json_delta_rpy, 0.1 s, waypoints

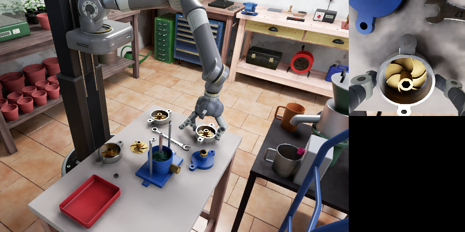R 681 -106 37, -1 0 -100, -100 9 1, 84, tips 0 -57 175, 30 105 173, 0 51 178, -30 100 175. Camera 889 -948 713, -32 75 -58, 90 42 5

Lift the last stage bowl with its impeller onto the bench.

{"arm": {"position": {"x": -0.6, "y": 0.0, "z": -6.7}, "rotation": {"roll": 0.0, "pitch": -0.3, "yaw": 0.0}, "grip": 0.46, "thumb": {"thumb_x": 0.0, "thumb_y": 5.0, "thumb_z": 0.0}, "index": {"index_x": 0.0, "index_y": 1.0, "index_z": -0.5}, "middle": {"middle_x": 0.0, "middle_y": -8.0, "middle_z": -0.5}, "ring": {"ring_x": 0.0, "ring_y": -0.2, "ring_z": 0.1}}}
